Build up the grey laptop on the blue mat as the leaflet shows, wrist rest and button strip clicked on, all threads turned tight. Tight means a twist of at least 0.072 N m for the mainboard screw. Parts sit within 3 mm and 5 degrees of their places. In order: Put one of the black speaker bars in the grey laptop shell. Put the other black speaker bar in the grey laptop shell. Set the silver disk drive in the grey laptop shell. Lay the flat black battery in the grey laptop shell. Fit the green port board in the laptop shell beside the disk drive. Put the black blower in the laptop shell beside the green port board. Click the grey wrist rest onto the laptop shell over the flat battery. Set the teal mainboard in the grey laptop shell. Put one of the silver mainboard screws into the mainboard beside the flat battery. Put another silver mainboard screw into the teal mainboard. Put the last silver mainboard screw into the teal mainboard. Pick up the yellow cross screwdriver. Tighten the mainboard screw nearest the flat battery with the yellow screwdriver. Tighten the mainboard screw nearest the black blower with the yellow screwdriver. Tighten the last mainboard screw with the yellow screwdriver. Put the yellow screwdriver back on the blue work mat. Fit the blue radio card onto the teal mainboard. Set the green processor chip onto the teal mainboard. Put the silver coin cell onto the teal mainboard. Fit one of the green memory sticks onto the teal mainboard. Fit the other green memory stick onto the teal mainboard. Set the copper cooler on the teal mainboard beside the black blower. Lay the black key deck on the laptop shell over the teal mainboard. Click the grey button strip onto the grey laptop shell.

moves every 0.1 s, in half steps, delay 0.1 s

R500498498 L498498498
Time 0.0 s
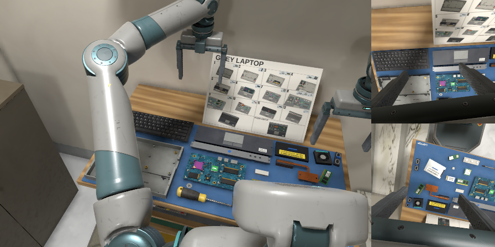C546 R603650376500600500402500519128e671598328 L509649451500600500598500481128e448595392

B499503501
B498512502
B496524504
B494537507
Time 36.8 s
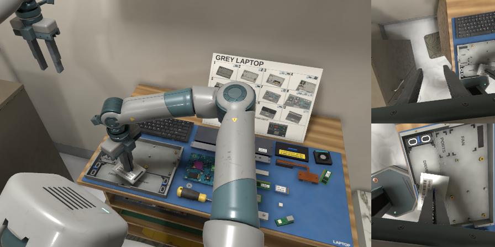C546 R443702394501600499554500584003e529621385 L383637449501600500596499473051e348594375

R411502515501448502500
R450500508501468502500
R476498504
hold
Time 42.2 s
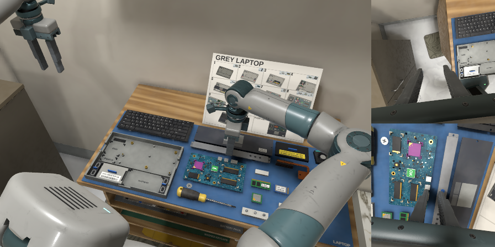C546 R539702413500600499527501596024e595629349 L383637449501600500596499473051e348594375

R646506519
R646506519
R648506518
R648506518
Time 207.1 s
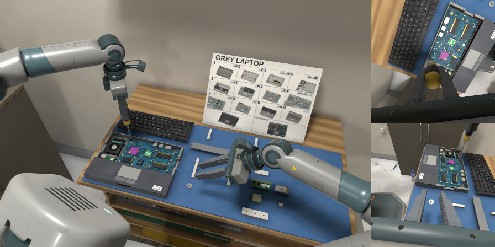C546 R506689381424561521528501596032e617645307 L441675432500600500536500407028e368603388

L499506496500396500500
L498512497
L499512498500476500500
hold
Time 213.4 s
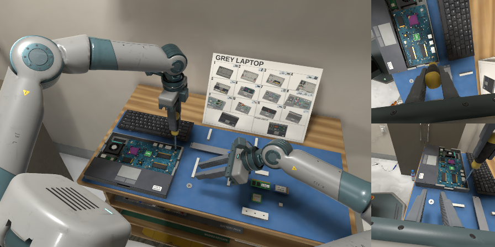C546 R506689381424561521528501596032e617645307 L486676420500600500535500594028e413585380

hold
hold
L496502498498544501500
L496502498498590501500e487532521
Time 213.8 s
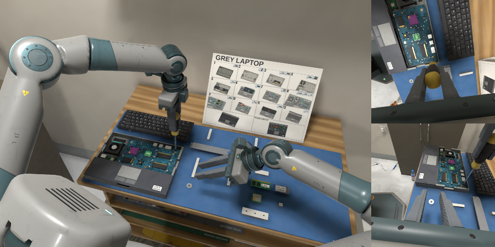C546 R506689381424561521528501596032e617645307 L486676420500600501535499594028e413585380

L495502496500628500500
L495502496500642500500e480544528
L492502496500648500500
L493502497498650501500e484546526
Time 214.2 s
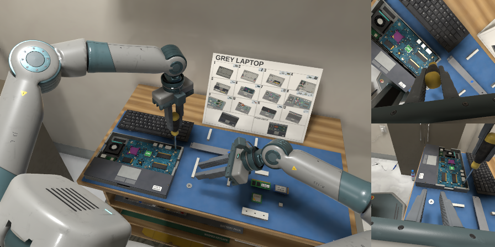C546 R506689381424561521528501596032e617645307 L486676419500600501584500554028e410590384

L493502497498650501500
L492502498498650501500e487544523
L493502500499650498500
L493502500499650498500e489542520
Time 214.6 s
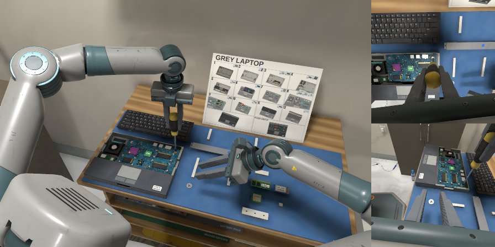C546 R506689381424561521528501596032e617645307 L485676419500600500597500476028e407596387

L493502500500650500500
L494502502500650500500
L496502501500650500500e499540516
L497502502500650500500
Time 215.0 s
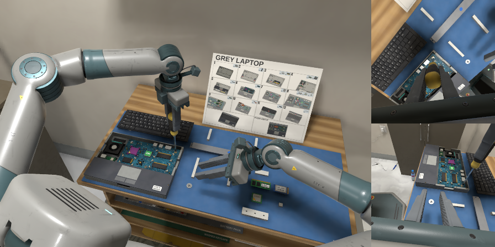C546 R506689381424561521528501596032e617645307 L485676420500600500549500413028e404602390

L497502502500650500500e505530511
L497502502500650500500
L498502501501650502500
L498502501501650502500e507534510
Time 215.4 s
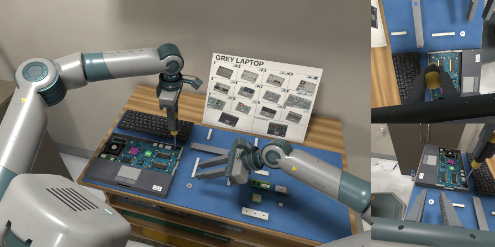C546 R506689381424561521528501596032e617645307 L485676420501600500471500404028e404607392

L500502500501650502500
L500502500500650500500e510528508
L500502500500650500500
L500502500500650500500e509524506
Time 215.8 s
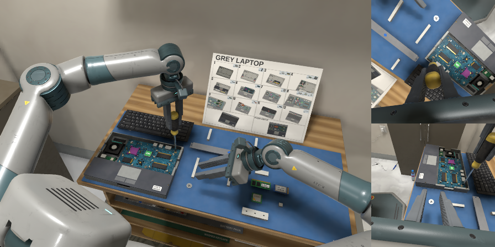C546 R506689381424561521528501596032e617645307 L485676421500600500410500455028e404612393

L501502497500650500500
L501502497500650500500
L502502496503650501500e508524504
L501500494500642500500
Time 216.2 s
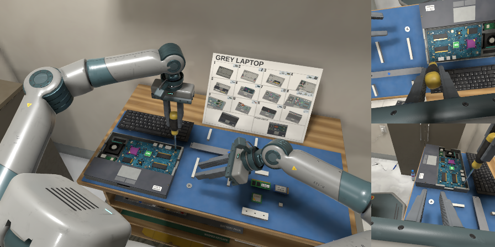C546 R506689381424561521528501596032e617645307 L486676421500600500406500534028e405615394

L499494496500604500500
L498488497500554500500
L496486498500482500500e505488497
L494486499500420500500e504480495
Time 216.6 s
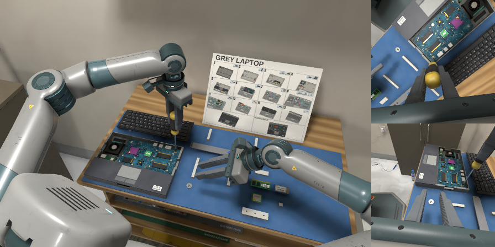C546 R506689381424561521528501596032e617645307 L486675421500600500436500577028e405618395

L496492501500380500500e504480495
L496496501500362500500e504480495
L496498501500356500500
L493498500501354502500
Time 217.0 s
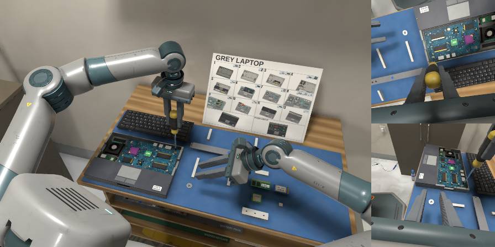C546 R506689381424561521528501596032e617645307 L486674421500600500403500526028e405614394

L493498497500354500500e502484496
L492496496501354502500
L492496496500354500500e500474493
L494496495500352500500e502474492
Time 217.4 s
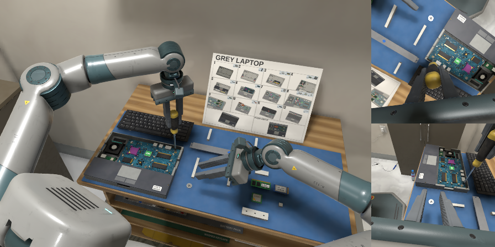C546 R506689381424561521528501596032e617645307 L485674421500600500414500449028e405611393

L494498495500352500500e504474492
L495498493500352500500e506474491
L497498492500354500500e506474491
L498498494500354500500e507472488
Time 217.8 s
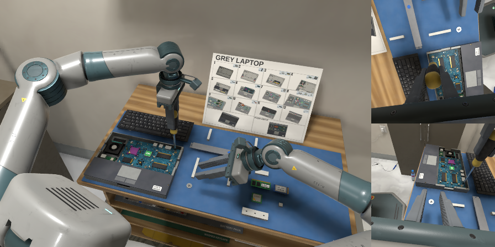C546 R506689381424561521528501596032e617645307 L485674420500600500477500403028e404607392

L498496494500354500500
L498496494500354500500
L498496494500352500500e513470487
L501498494500352500500
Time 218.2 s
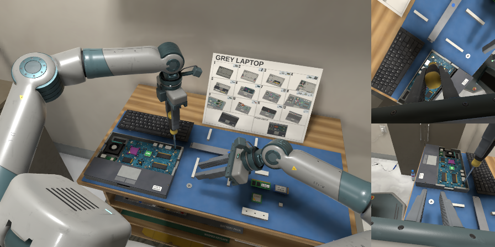C546 R506689381424561521528501596032e617645307 L485674420500600500554500416028e405602390

L501498494500352500500e518466483
L502498496500354500500
L501496497500354500500e521464481
L502498499500354500500
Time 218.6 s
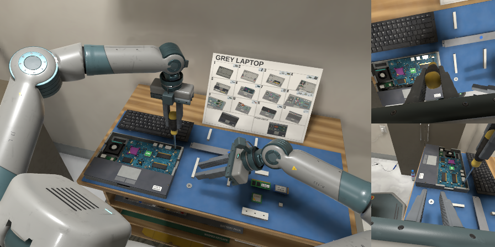C546 R506689381424561521528501596032e617645307 L485674419500600500598500480028e406596387

L502496499500352500500e526464478
L502498499500360500500
L500504500502398499500
L499512498502442499500
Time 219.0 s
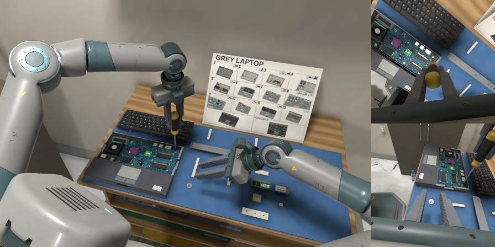C546 R506689381424561521528501596032e617645307 L486674419500600499583500555028e410591384

hold
L496508498500492500500
hold
hold
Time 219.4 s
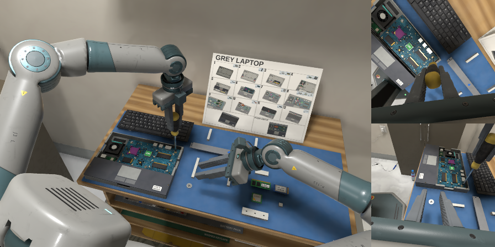C546 R506689381424561521528501596032e617645307 L486676419500600500573500569028e410589383

hold
L498502497500546500500e501516509
L495502496500590500500
L495502496500628500500e487540523
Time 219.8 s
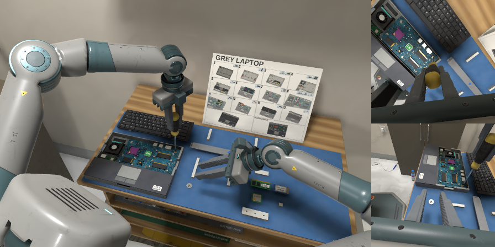C546 R506689381424561521528501596032e617645307 L486676419500600500579500562028e410589383

L493502497500642500500
L493502497498648501500e485546525
L492502498500648500500
L493502500498648501500e490544521
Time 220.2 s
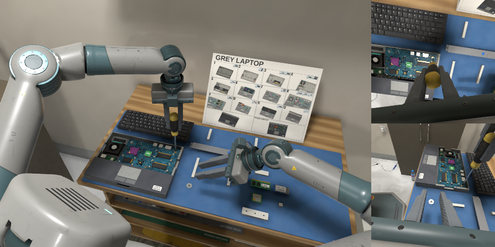C546 R506689381424561521528501596032e617645307 L486676419500600501600500492028e407595387

L493502500498650501500
L494502502498650501500e497542517
L494502502500650500500
L494502502500648500500e499538516
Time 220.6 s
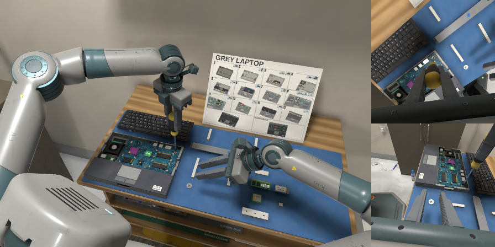C546 R506689381424561521528501596032e617645307 L485676420500600500563500422028e405601390

L494502502500648500500
L497502502500648500500e505536514
L497502502500650500500
L498502501500650500500e507532510
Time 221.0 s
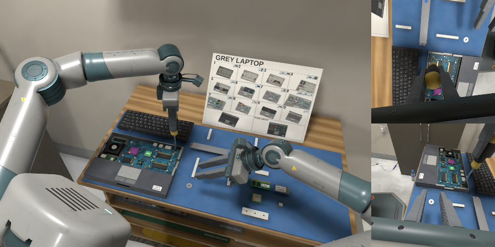C546 R506689381424561521528501596032e617645307 L485676420500600500489500401028e404606392

L498502501500650500500
L500502500500650500500e510528508
L500502500501650502500
L500502500501650502500
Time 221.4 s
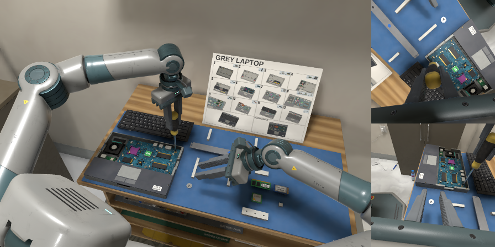C546 R506689381424561521528501596032e617645307 L485676421500600500420500439028e404611393

L502502499500648500500e512526507
L500502500500648500500
L501502497500648500500
L501502497500650500500e508524504
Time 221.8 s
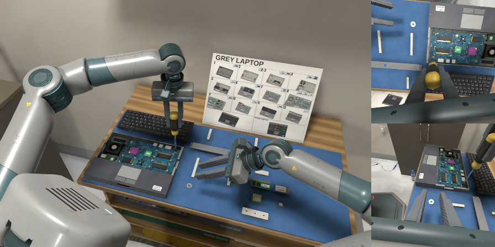C546 R506689381424561521528501596032e617645307 L486676421500600500401500515028e405614394

L499500496500642500500
L499494496500606500500
L498488497500554500500
L496486498500482500500
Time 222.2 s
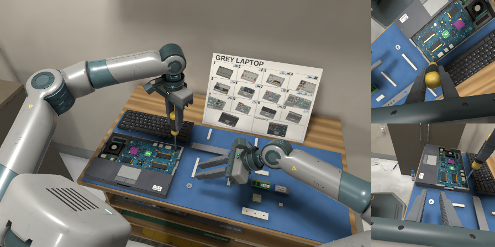C546 R506689381424561521528501596032e617645307 L486676421500600500434500575028e405617395

L496488501500420500500e504482495
L496492501500380500500
L494496502500362500500
L493496500500356500500e499482496
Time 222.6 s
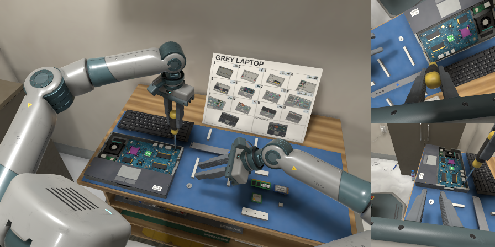C546 R506689381424561521528501596032e617645307 L486674421500600499410500545028e405615394

L492498498501354502500
L493498497501352502500
L494496495501352502500e503478493
L495496496500354500500e502474492
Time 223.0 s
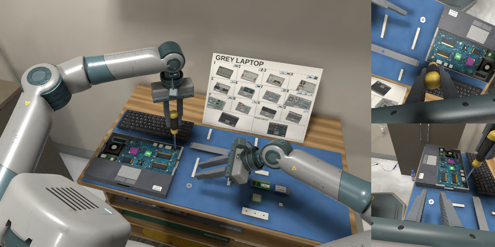C546 R506689381424561521528501596032e617645307 L485675421500600500406499467028e405612394

L494496495500354500500
L494498495500354500500
L495498493500352500500e503474491
L498498494500352500500e508472490
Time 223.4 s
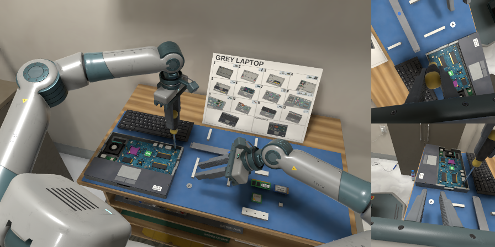C546 R506689381424561521528501596032e617645307 L485674421500600500458500409028e404608392

L498498494500352500500
L498496494500354500500
L498498494500354500500e511472488
L498496494500354500500
